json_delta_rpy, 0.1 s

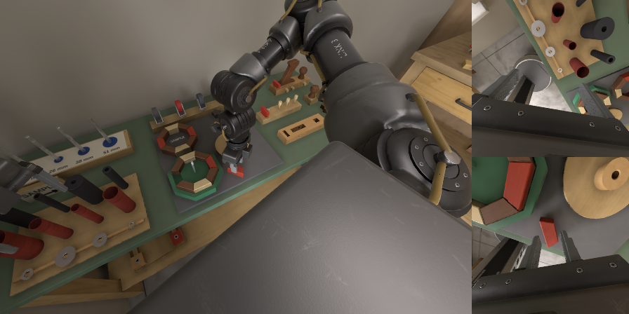R 373 -270 926, 0 0 -100, 44 -90 0, 36. L 440 180 1110, 0 0 -100, 61 -80 0, 110. Camera 106 -46 1465, 45 -37 -82, -64 -77 0

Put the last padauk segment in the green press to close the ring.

{"right": {"position": {"x": 0.0, "y": 0.0, "z": -6.2}}}
